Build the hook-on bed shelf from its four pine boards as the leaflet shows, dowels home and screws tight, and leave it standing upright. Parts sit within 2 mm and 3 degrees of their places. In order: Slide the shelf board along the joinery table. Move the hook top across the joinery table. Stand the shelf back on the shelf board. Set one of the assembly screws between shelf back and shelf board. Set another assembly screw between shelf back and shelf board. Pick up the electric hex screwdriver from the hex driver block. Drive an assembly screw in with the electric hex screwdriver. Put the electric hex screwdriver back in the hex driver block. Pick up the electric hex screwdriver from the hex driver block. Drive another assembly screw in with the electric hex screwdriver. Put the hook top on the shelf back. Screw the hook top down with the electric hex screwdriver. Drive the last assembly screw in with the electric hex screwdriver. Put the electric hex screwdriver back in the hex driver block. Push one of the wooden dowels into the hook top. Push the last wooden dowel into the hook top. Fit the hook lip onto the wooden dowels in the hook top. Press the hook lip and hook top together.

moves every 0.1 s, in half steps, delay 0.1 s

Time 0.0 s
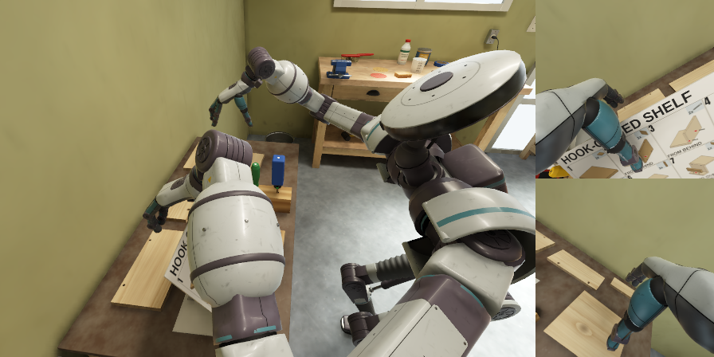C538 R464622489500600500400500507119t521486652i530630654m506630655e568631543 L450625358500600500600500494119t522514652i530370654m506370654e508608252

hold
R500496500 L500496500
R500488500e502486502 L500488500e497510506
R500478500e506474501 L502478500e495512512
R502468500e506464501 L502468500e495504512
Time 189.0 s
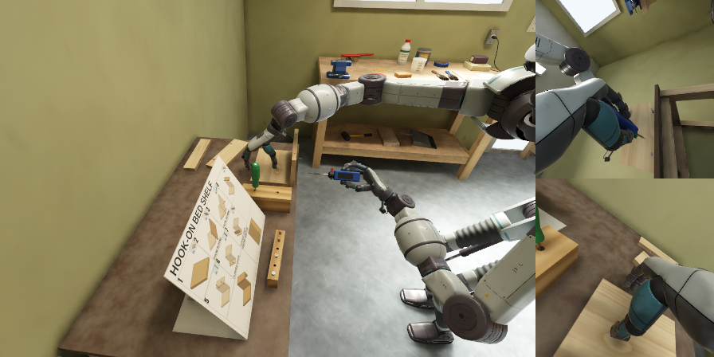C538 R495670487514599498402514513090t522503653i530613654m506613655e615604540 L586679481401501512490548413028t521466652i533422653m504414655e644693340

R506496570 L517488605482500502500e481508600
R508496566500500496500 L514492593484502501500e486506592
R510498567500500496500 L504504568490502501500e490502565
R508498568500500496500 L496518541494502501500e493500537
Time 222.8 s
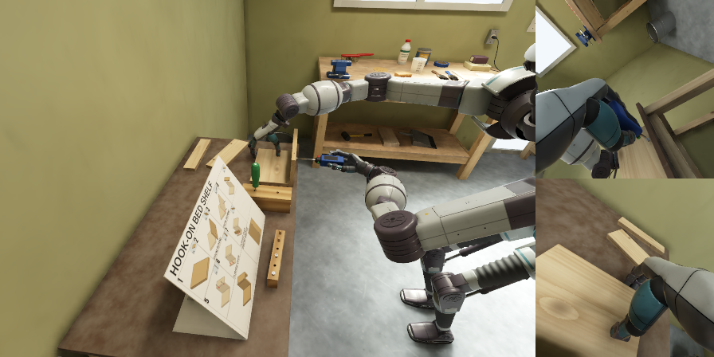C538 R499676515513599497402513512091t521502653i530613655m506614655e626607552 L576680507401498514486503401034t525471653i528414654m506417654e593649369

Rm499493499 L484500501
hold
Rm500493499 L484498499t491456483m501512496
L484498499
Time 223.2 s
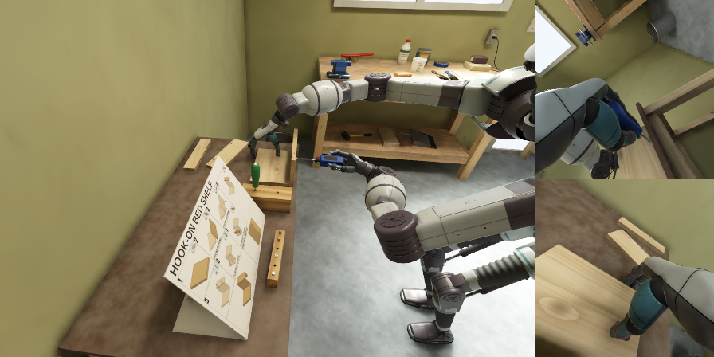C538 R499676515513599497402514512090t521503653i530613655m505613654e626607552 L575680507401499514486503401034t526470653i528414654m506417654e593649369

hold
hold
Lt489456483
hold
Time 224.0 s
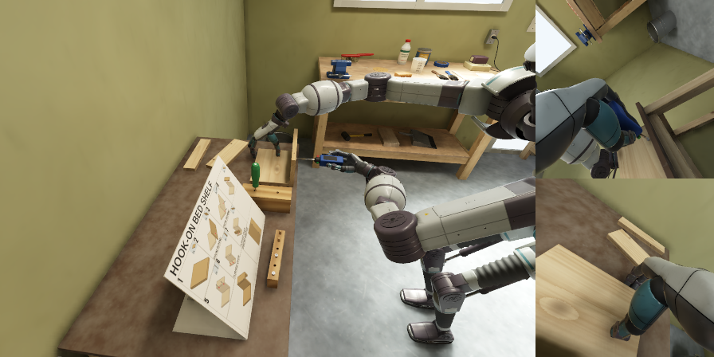C538 R499676515513599497402514512090t521502653i530613655m506613654e626607552 L575680507401499514486503401034t525471653i527414654m506417654e593649369

hold
Ri499493500m500493500
L486500499
hold
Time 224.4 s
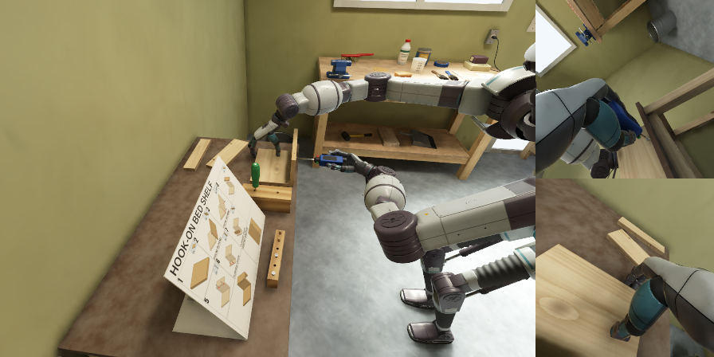C538 R499676515513599497402513512091t521502653i530613655m506613654e626607552 L575680507401498514486504401034t525471653i527414654m506417654e593649369

L486500499
hold
Ri500493501
L486500501
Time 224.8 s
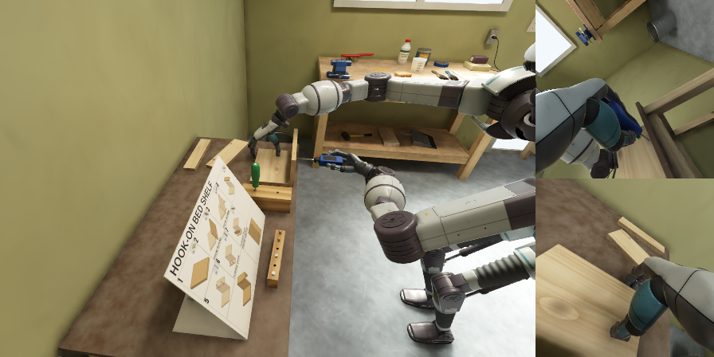C538 R499676515513599497402513512091t521502653i530613654m506613654e626607552 L574680507401498514486504401034t525471653i527414654m506418654e593649369

Rm499493500
L486500499
Rt501504501 L484500499
hold
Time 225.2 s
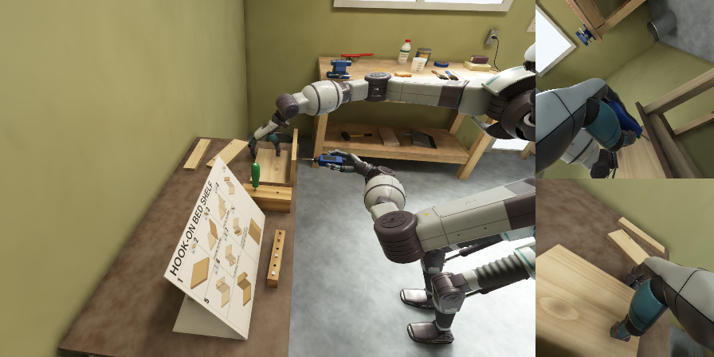C538 R499676515513599497402513512091t521502653i530613655m505614655e626607552 L574680507401498514486504401034t525471653i527414654m506418654e593649369

hold
Lt487455482i502533487
Ri500492500 L484500499
Rm501492500
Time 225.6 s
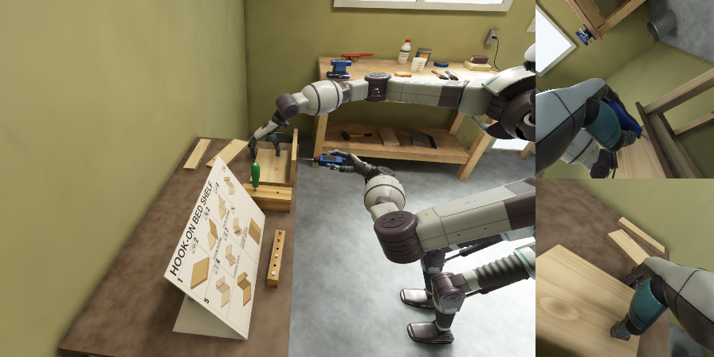C538 R499676515513599497402513512090t521503654i530613655m505614655e626607552 L574680507401499514486504401034t525471653i526414654m506418654e593649368

Rt502504500
L484498501
hold
L484500499
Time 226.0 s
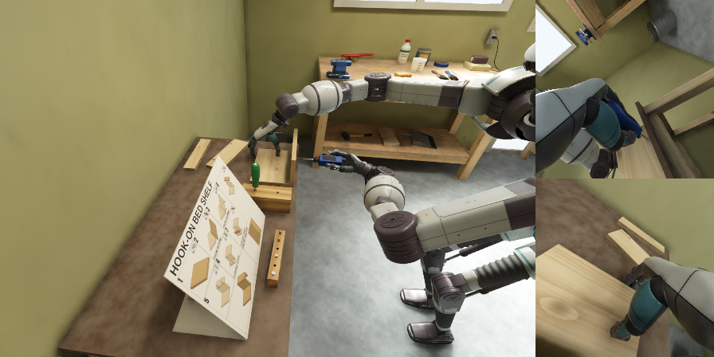C538 R499676515513599497402513512090t521502653i530613654m506613655e626607552 L574680507401499514486504401034t525470653i525414654m506418654e593649368

Ri499492501 L484500499
Rm500492499
hold
L484500499
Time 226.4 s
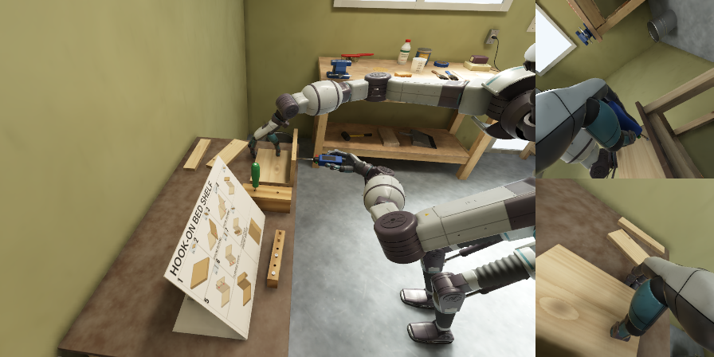C538 R499676515513599497402513512090t521502653i530613655m506613654e626607552 L573680507401499514486504401034t525470653i525414654m506418654e593649368

Ri500492501
L484500499
Li504535487
hold
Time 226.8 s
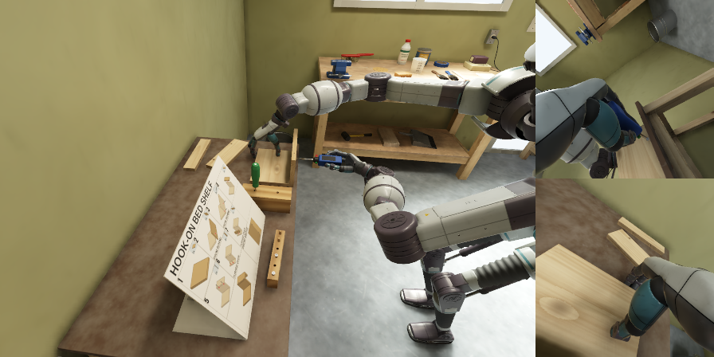C538 R499676515513599497402513512090t521502653i530613655m506613654e626607552 L573680507401498514486504401034t526470653i525414654m506418654e593649368

hold
Ri500492500
Rt501505501m499493500
hold
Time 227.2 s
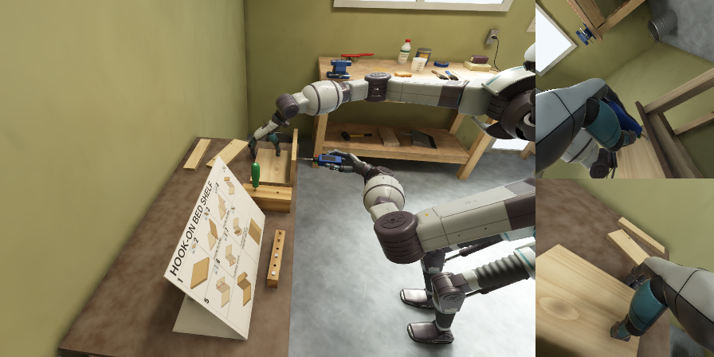C538 R499676515513599497402513512090t521502653i530613655m506613654e626607552 L573680507401498514486504401034t527470653i525414654m506418654e593649368

hold
hold
hold
hold
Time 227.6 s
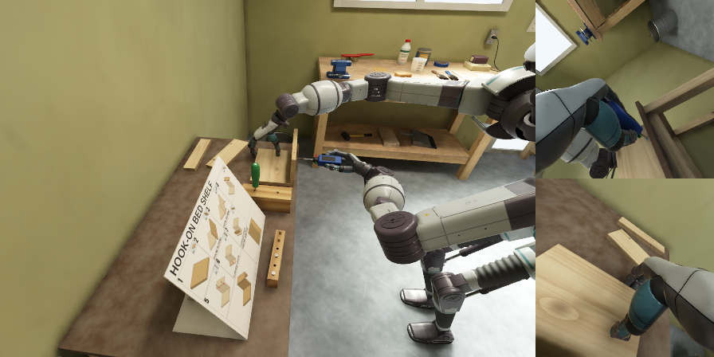C538 R499676515513599497402514512090t521503653i530613655m505614654e626607552 L573680507401498514486505401034t528470653i525414654m506419654e593649368

Rt502505500m500492499
hold
Rm501492499
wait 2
R504516500m500493500 L488500501492500501500
R504518500 L490500501
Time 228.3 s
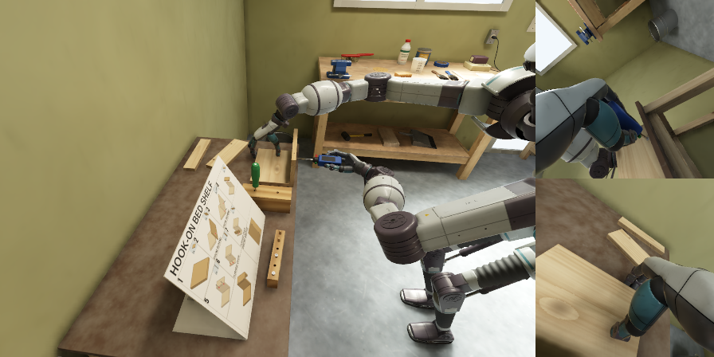C538 R499676515513599497402513512091t521502653i530613655m506613654e626607552 L573680507401499514486505401034t528471653i525414654m506419654e594649368

R506520499t502506501 L494500499496500500500
R506522499i499493501m500493500 L496500498498500500500
L500502498500500500500
L502502498502500500500e500500500
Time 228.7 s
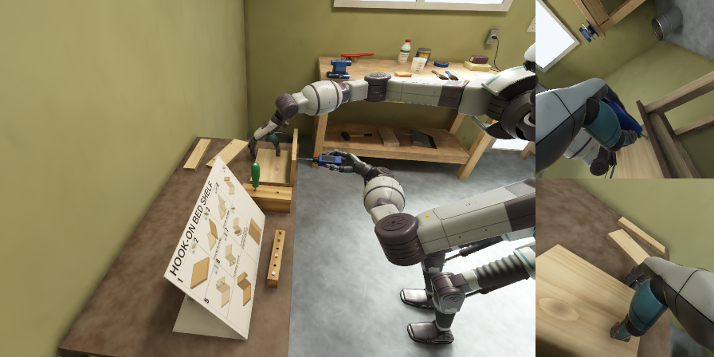C538 R499676515514599497402514512091t521501653i529612655m506612654e625607551 L573680507401499513487510401034t527471653i526414654m506418654e595651367

R506522501t502507501 L504502500504500500500t486455481i504534487m501510496
L504500500504500500500
Rt502509501i500495500m500495500 L504500500504500500500i503533488
Rm500496500 L506502499504500500500i500532489
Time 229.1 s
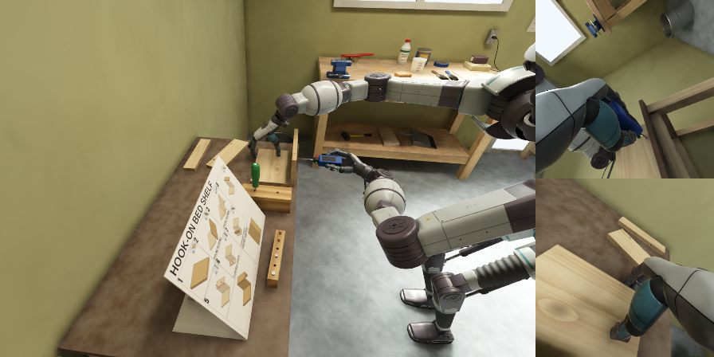C538 R499676515514599497402514512091t521500653i529611655m506611654e626607552 L574680506401499513486517402035t525471653i530414654m507417654e596653367

Rt503510501i500496500 L506502499502500500500
Rm500497500 L508500499502500500500t493456482i498529490m500515495
Rt502511501i500497500 L508500499504500500500
Rt502512501i500498500m500498500 L508500499504498500500
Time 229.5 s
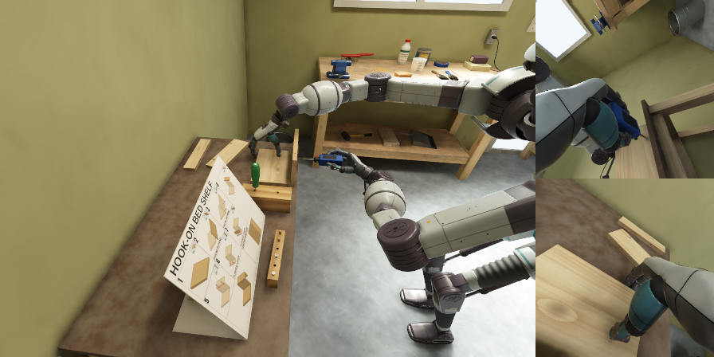C538 R499676515514599497402514512091t522499653i529611655m506611654e626607552 L574680506401499514486523404035t514470652i531416654m508413655e597655366

Rt502513501 L508500499e501500506
Rm500499500 L508500499498498500500
Rt501514502i501499501m500500501 Lt500457483i498527490m499517494
L508502499498498500500t501457483
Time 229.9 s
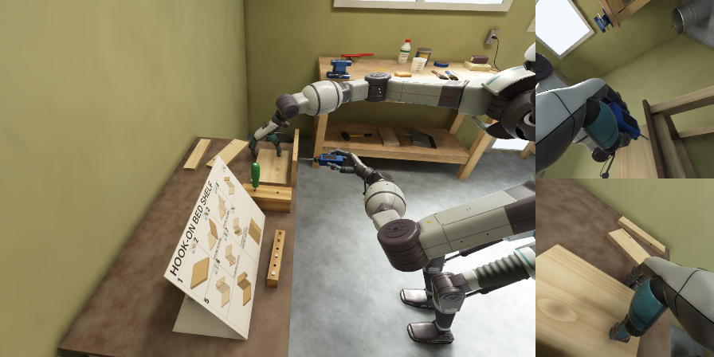C538 R500676515514599497402514512091t522499653i530611655m506611654e626607552 L574680506401499514486526404035t513470652i531416654m508413655e597655366

Rt501515501i501500500m500501501
L502500500t508457485m498519494
Rm500501500 Lt513458486
Rt500514501i500499500 Lt515458486m498520493
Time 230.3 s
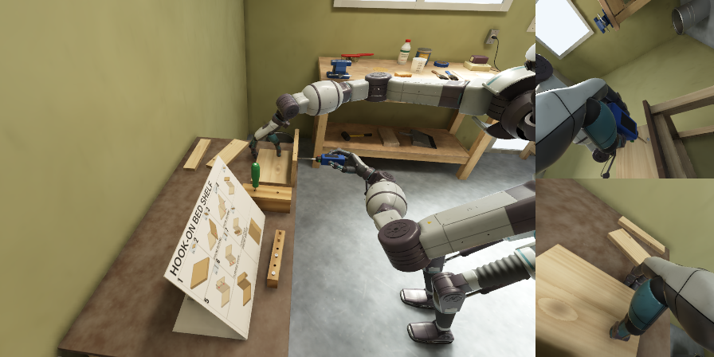C538 R500676515514599497402514512090t522501653i530612655m506612655e626607552 L576680506401499514486525404033t505469651i531419654m508411655e598656366

L500502500t515457485
Ri499500500 L506502499t515457485
Rm500501500 L510502499t515456484m499519494
L510502499
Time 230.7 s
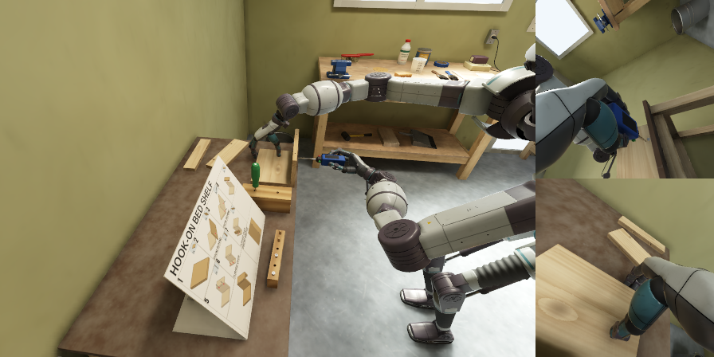C538 R500676515514599497402514513091t522502654i530613655m506612654e626607552 L577680506401499513487525404034t511470652i531418654m507413654e598656367

Rm500502501 L510502499t514455483
L506502499
L504502502
Rm500502500 Lt511454483i499527490m499516495
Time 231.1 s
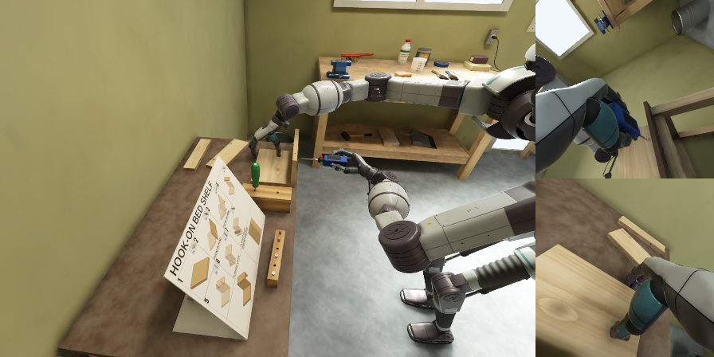C538 R500676515514599497402514513090t522502654i530613655m506613655e626607552 L579680506401499513487525404035t515471653i531417654m507415654e599657367

hold
Rt500513500 Lt511454483
hold
Rt500507500m500501500 L498500500t511453482
